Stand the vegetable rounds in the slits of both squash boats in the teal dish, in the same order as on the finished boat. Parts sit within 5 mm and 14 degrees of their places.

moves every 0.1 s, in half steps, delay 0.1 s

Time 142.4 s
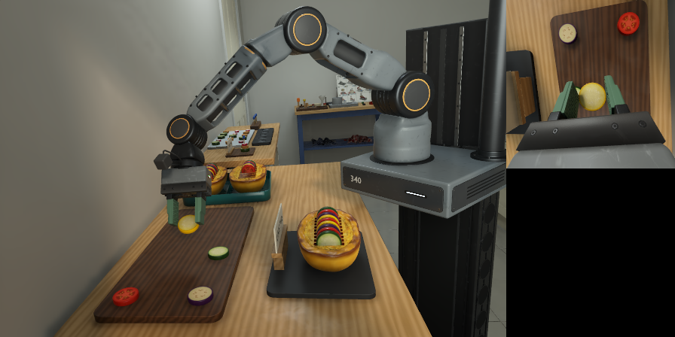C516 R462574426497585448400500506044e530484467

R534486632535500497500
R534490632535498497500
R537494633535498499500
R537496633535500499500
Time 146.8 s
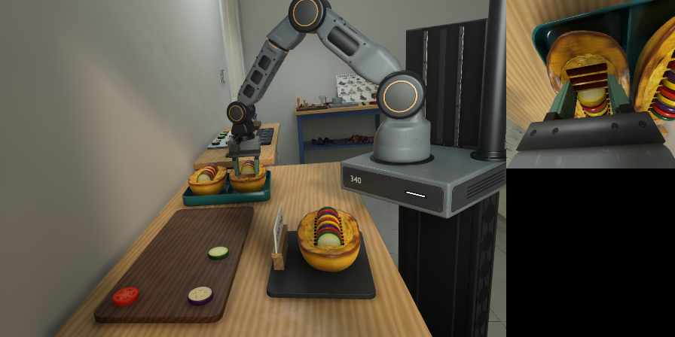C516 R491583532500600500400500506053e543471508

hold
hold
hold
hold
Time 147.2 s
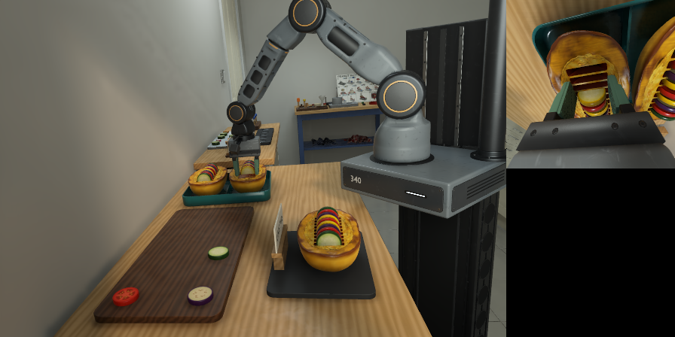C516 R491583532500600500400500506053e543471508

hold
R500484500500500500506
R500470494498500501500
R496464463492500501500
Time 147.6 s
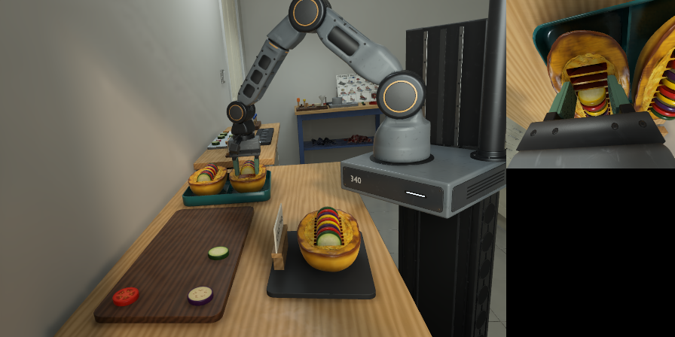C516 R491581532500600500400500506053e544470507

R488466428485500501500
R483476394481500500500
R481484374477500501500
R481490367475500502500
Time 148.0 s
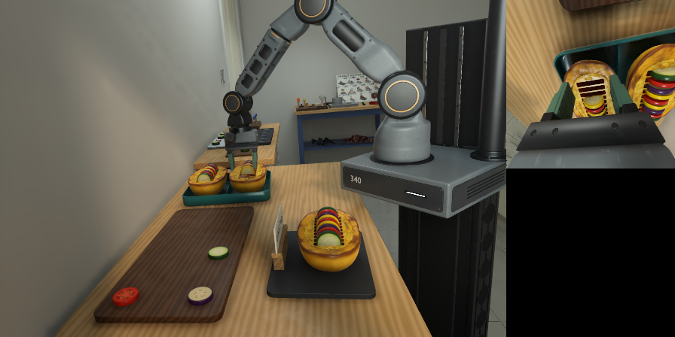C516 R489574518500600490400500506059e546466501

R479492363473500503500
R479494363473500501500
R480496365475500500500
R480498365473500503500
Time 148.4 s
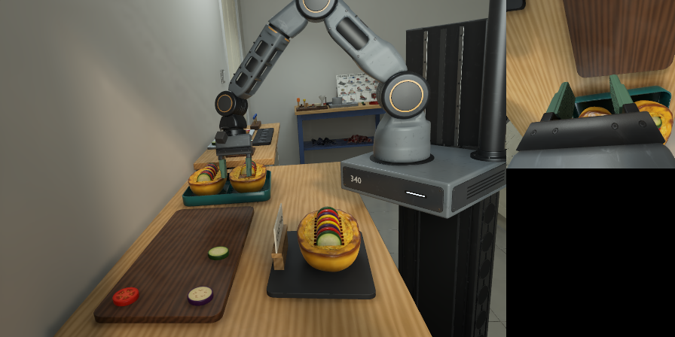C516 R485572488498596472400500506059e545465492

R480500365473500503500
R480502365473500503500
R480504365473500503500
R478506366473500503500
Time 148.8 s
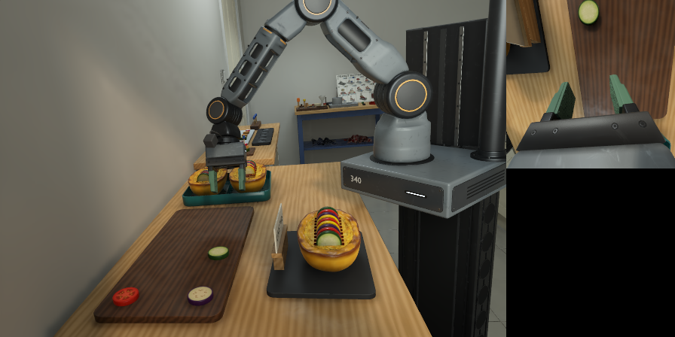C516 R480572459497589455400500506059e541468483

R479508368475500500500
R481510367475500502500
R480512365473500503500
R479516368473500503500
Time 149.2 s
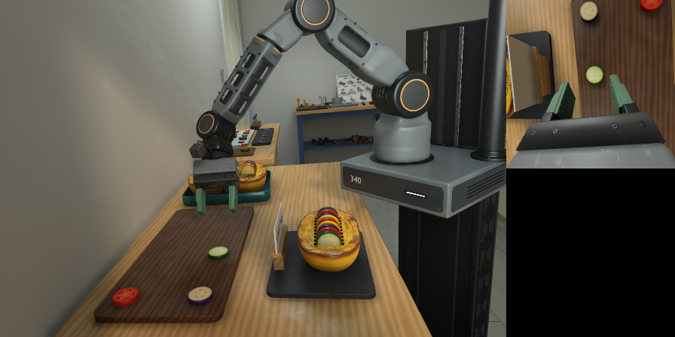C516 R476573433497581441400501506059e536475472

R480520372473500503500
R483524381473500503500
R483528394475500502500
R485534418477500501500
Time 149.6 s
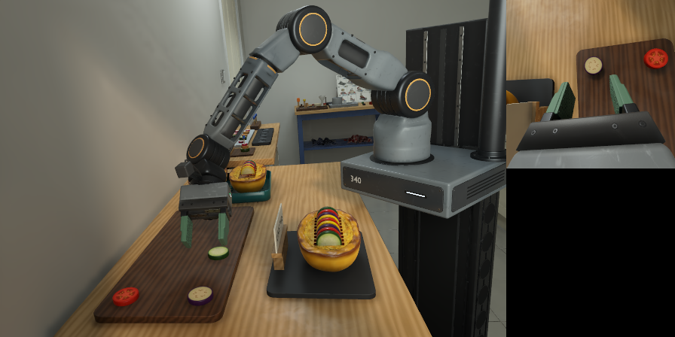C516 R472578402496566425400500506059e531486460

R491536442479502501500
R495532466
R497524486496500501500
R499514496498500501500
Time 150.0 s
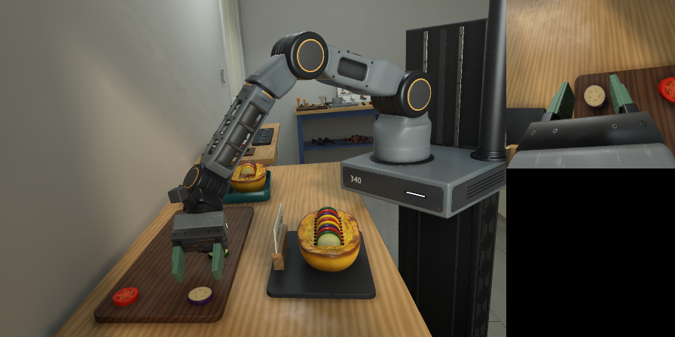C516 R470585388495555417400501506059e528498454

hold
hold
hold
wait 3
R500514500
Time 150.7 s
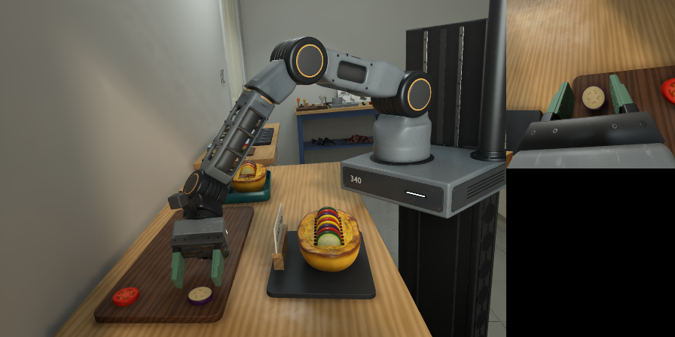C516 R469586387495554416400500506059e527500453

R499526498500500500497
R501526497
R501520497
hold
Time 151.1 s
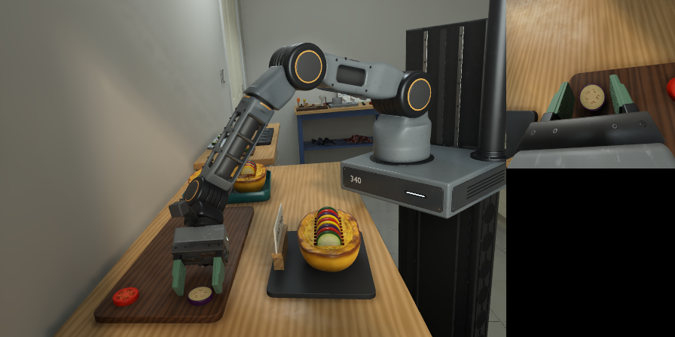C516 R470591387495554416400501506059e526503453

R500502500500500500497
hold
R500502500500500500497
hold
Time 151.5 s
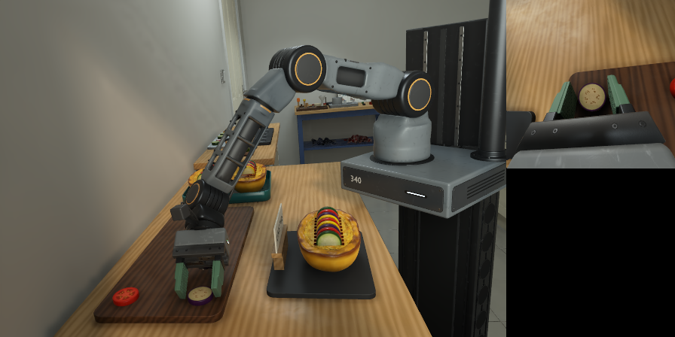C516 R470592387495554416400500506053e526504453

R500502500500500500497
hold
R500502500501500497497
hold
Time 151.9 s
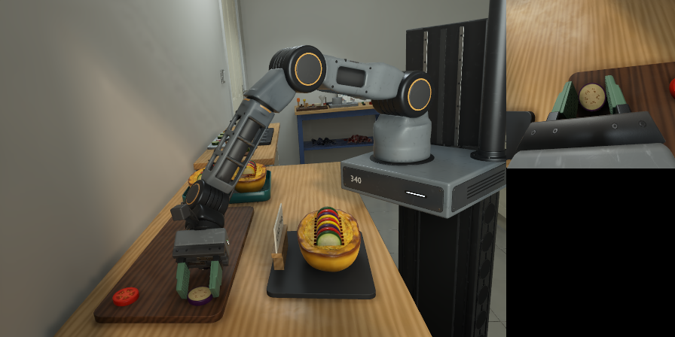C516 R469592387495554416400499506046e526504453

R500502500500500500500
R501502502500500500497
hold
R500500500502500499500
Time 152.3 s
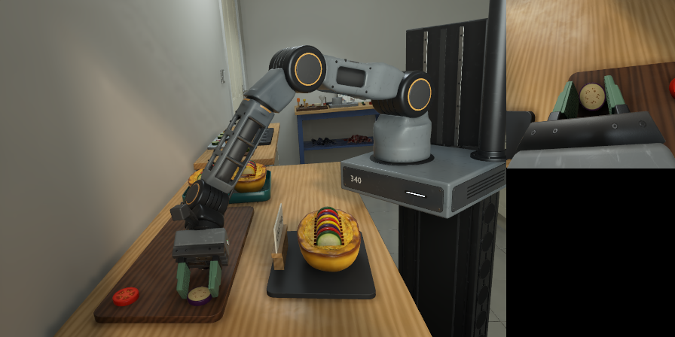C516 R469592387495554416400500506044e526504453

R501490502506500500500
R503474508515500499500
R506452532523500499500
R510442560529500499500
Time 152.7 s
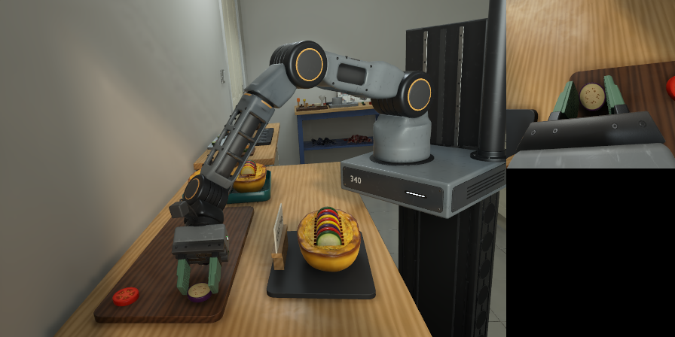C516 R470589388495559419400500506043e527500453

R511444589533500497500
R514452611535500497500
R518464621533500497500
R519472625533500497500
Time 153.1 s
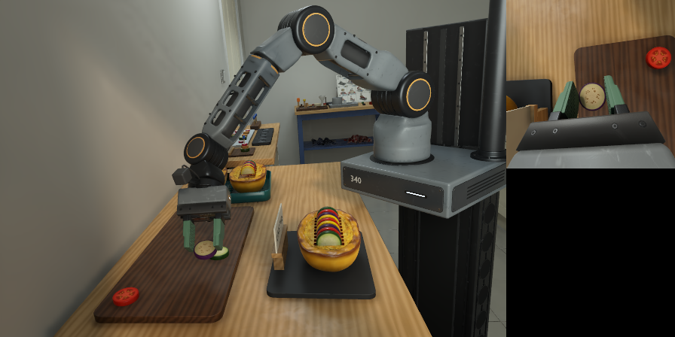C516 R472578406496576436400500506043e533483460

R518478627535500497500
R518482629535500497500
R519486631535500497500
R521490630535500497500
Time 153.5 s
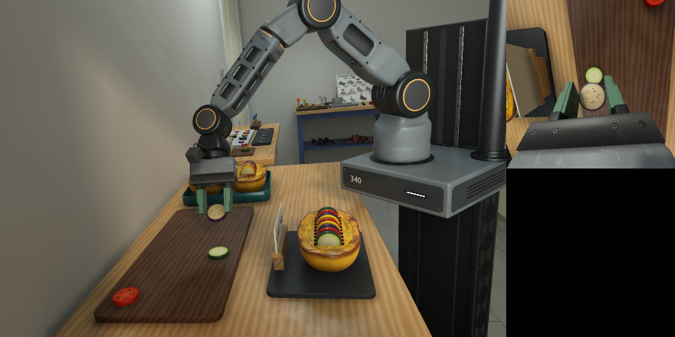C516 R477572433497590456400500506043e540472470

R521494630533500497500
R519496631533500497500
R519498633535500497500
R519500633535500497500
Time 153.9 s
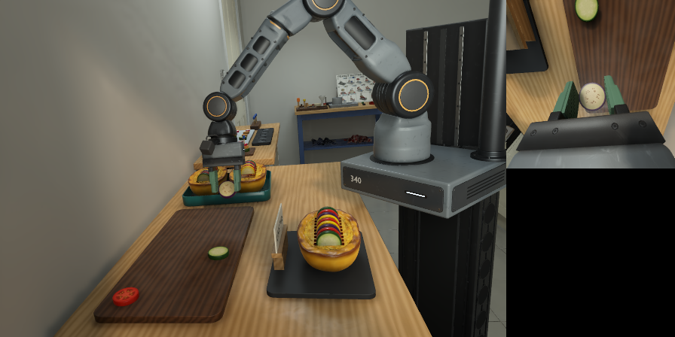C516 R481570462498598480400500506043e545466478

R519502633535500497500
R520504635535500497500
R520506635535500499500
R521508632535500499500
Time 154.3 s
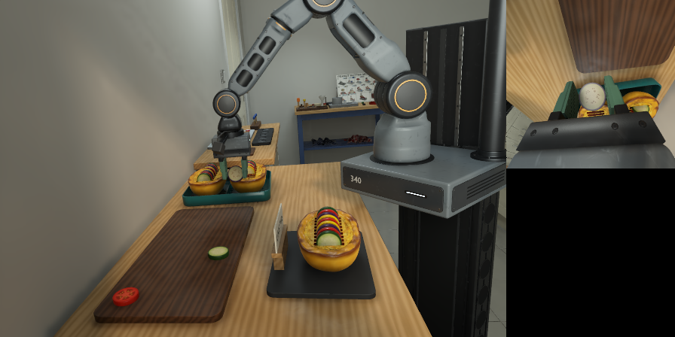C516 R485571491500600505400500506043e547463486

R521512624535500497500
R517516613535500497500
R514518592531500498500
R512518572525500498500
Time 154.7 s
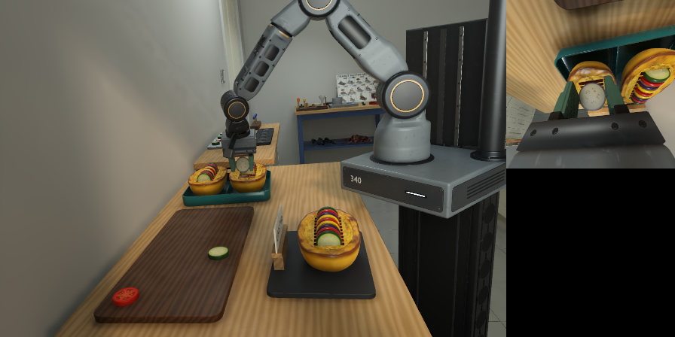C516 R489573518502595530400500506043e546465492

R507516546516500499500
R504516524508500499500
R501508510
R501502504
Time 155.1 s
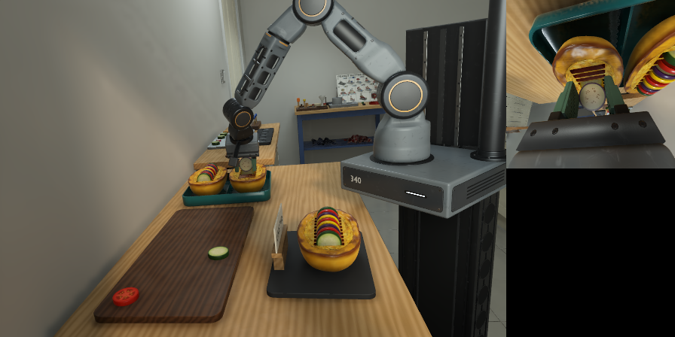C516 R491577528502591542400500506043e543467495

hold
hold
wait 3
R501506504
R500512506
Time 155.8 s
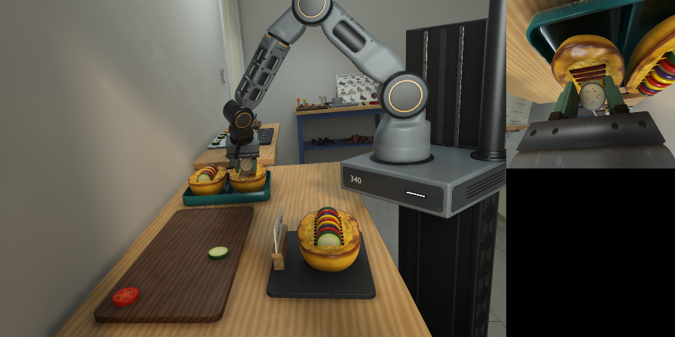C516 R491577529502591542400500506043e543467495

R500516506
R501516502498500501500
R499512498484500501500
R501508496469500502500
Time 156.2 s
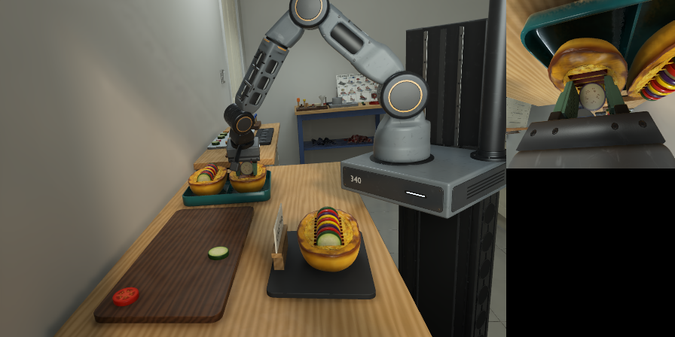C516 R491581530502592540400500506043e542469497

R499506498465500501500
R499504498463500502500
R499506496463500502500
R499506496465500503508
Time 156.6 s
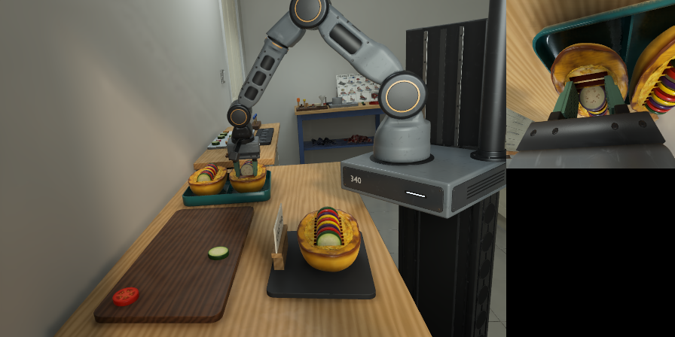C516 R491582529501599513400500506044e543469502

R499506498477500501500
hold
hold
hold
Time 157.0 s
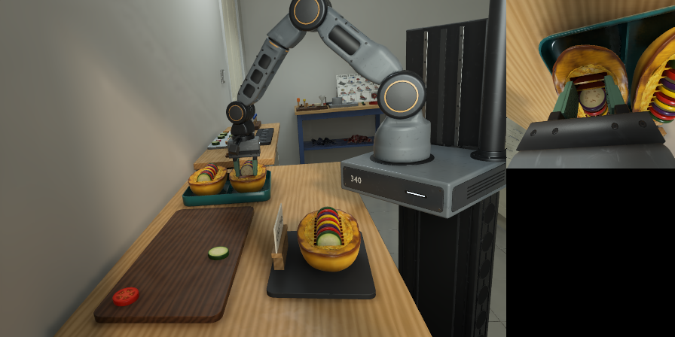C516 R491582529500600500400500506044e543470506

hold
hold
hold
hold
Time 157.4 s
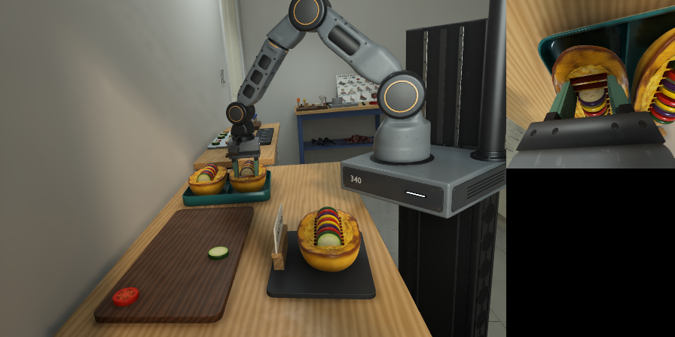C516 R491583529500600500400500506052e543470506

hold
hold
hold
hold
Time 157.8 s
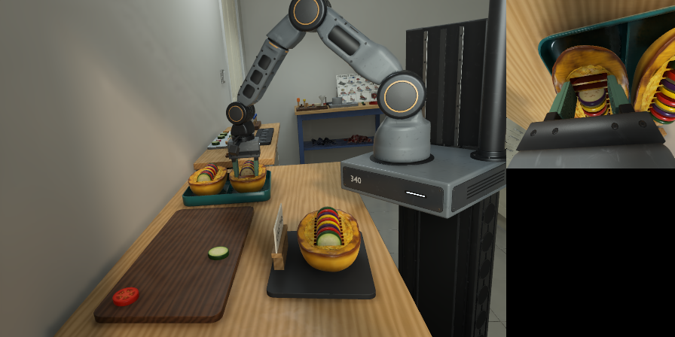C516 R491583529500600500400500506052e543470506

hold
R500498500500500500506
R500486500
R498474494498500501500
R487466468494502500500
R475466439487506500500
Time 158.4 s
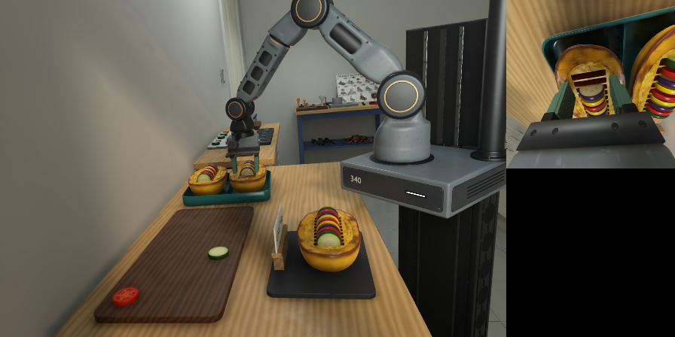C516 R491579527500600499400500507058e545469505

R461474410482508502500
R455484391478508503500
R450490384478510503500
R450494382476510504500
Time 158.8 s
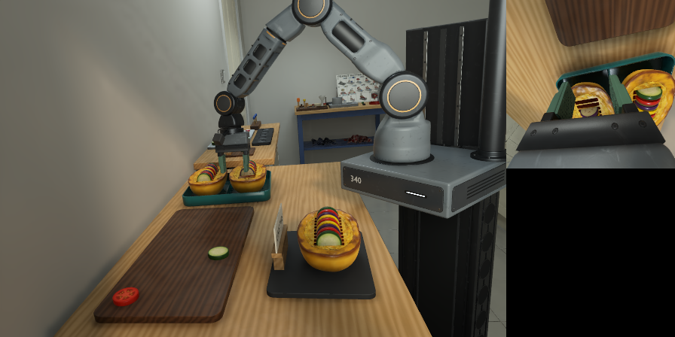C516 R482573507498599485401500513058e544467499

R450496384476510504500
R450496382476510504500
R450498382476510504500
R450498384477510506500
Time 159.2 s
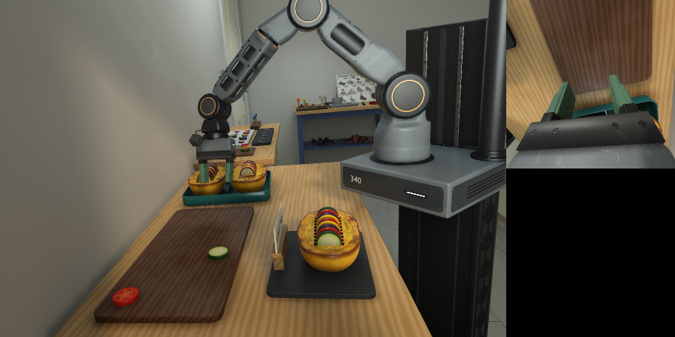C516 R472572484494596471402500519058e539470491

R450500384477510506500
R451502386477510506500
R450504384477510508500
R451504386477510508500
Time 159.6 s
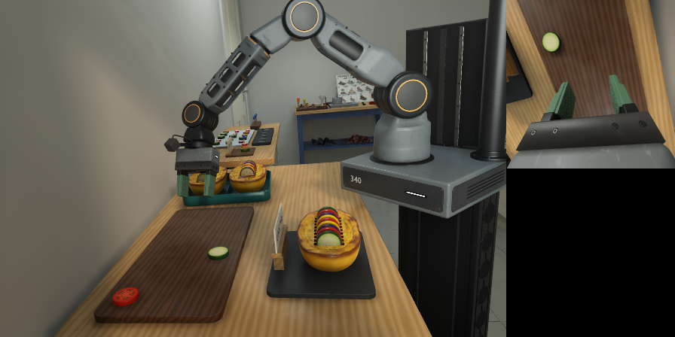C516 R460572456487588454404501527058e534476482

R451506386477510508500
R451508386477510508500
R452510388478510510500
R451512386478512510500
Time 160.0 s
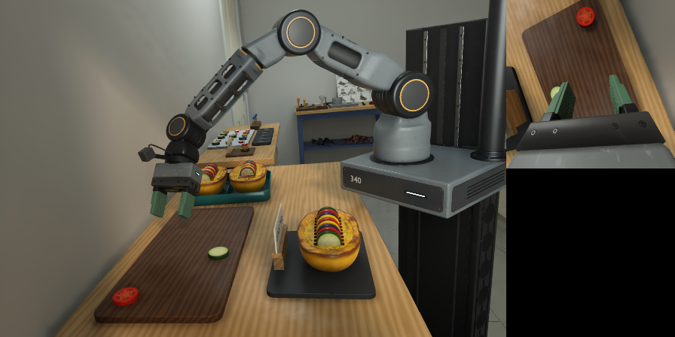C516 R449574431479578442406501534058e529485473

R451516386478512510500
R452522388478510510500
R457526398480510511500
R461530410480510511500
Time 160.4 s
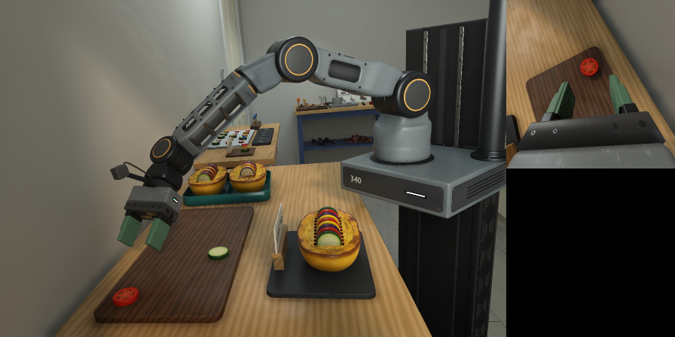C516 R439577406470567432409501541058e524499462

R470532430480510511500
R478534453484508510500
R487530473489506506500
R494524489
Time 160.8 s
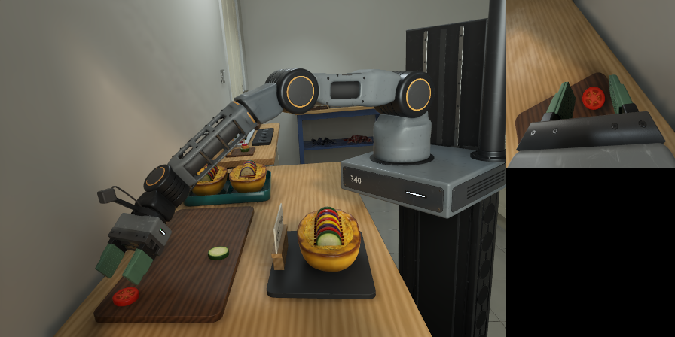C516 R433584392461556426412500547058e522515455

R497512499
hold
R498502501
hold
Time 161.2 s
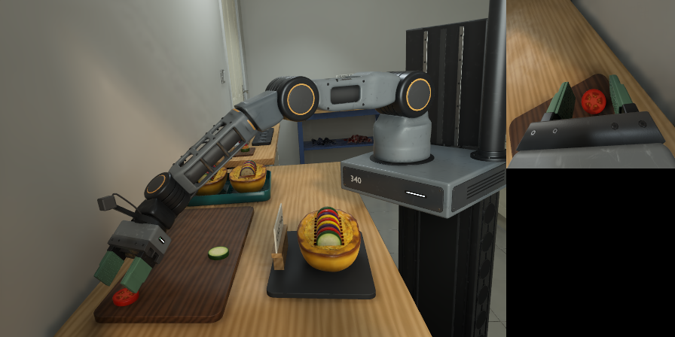C516 R433586391460554426412500547058e522519455

hold
hold
hold
R504508505
R505518509
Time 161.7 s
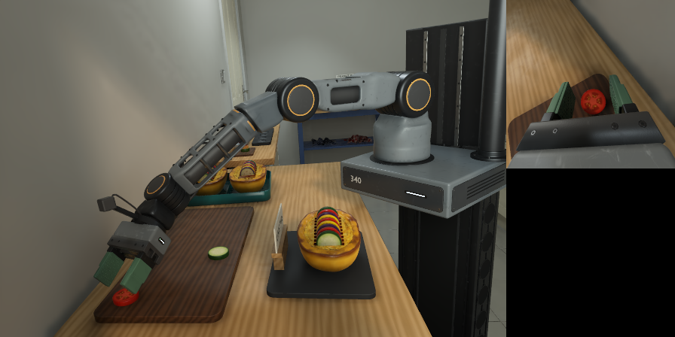C516 R433587391460554426412500547058e522520455

R504518505
R503514501500500500497
R500512500500500500496
R500514500
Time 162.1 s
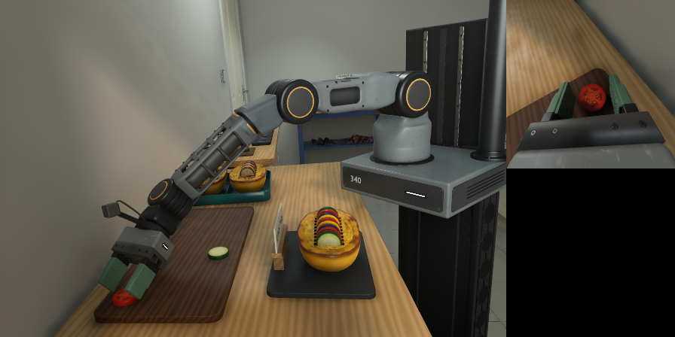C516 R433590392460554426412500548058e522521455

R500510500
R500504500
R500502500500500500497
hold
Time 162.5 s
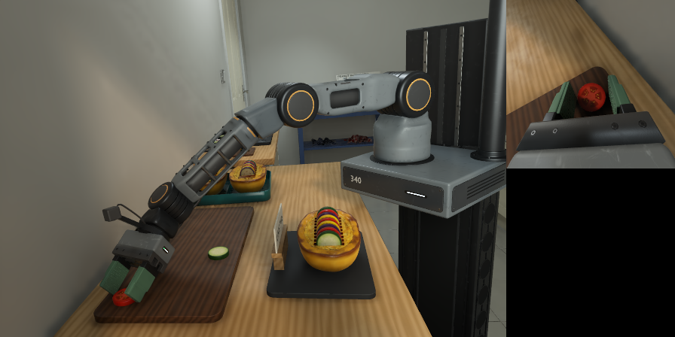C516 R433592392460554426412500548051e522522455

R500502500500500500497
hold
R502502499500500500497
hold
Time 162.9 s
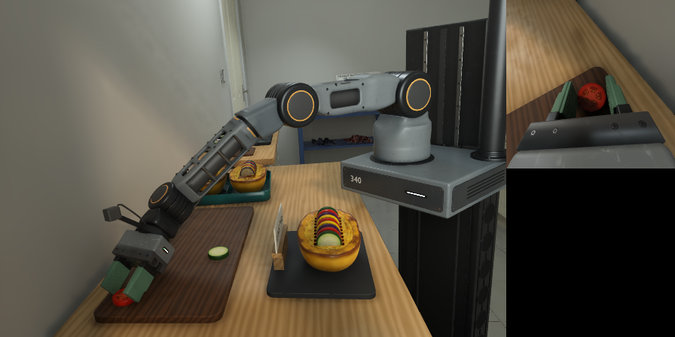C516 R433592392460554426412500548045e522523455

R500502500499500498497
hold
hold
R503488501507498496500
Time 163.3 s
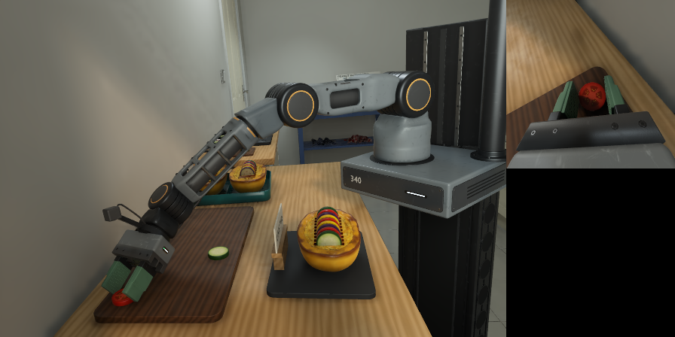C516 R433592392460554426412500548044e522523455

R505472509515496493497
R512452530520492491500
R523442556527490487500
R534444583531490485500
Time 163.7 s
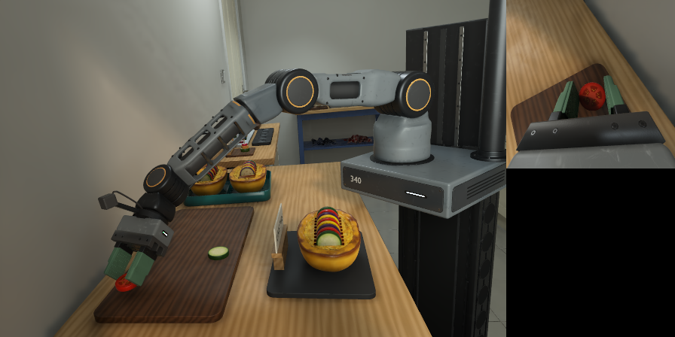C516 R435585397467565432410500544043e522515456

R545452603531490485500
R549462614531490485500
R550470618532490487500
R550478618532490487500
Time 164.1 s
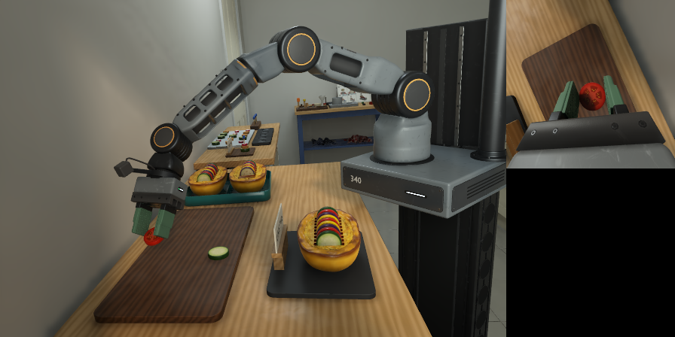C516 R445575419478582447407500537042e526494464

R552482622532490487500
R552488624532490487500
R554490621532490489500
R554492621534488488500
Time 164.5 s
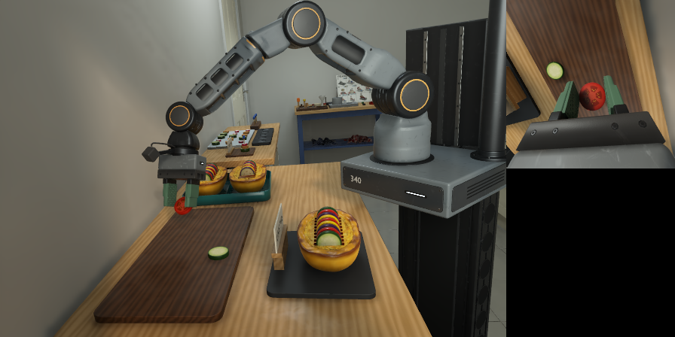C516 R456571446489594466405500530042e531481473

R552494624534488488500
R552498624533490491500
R554500623533490493500
R554502623533490493500
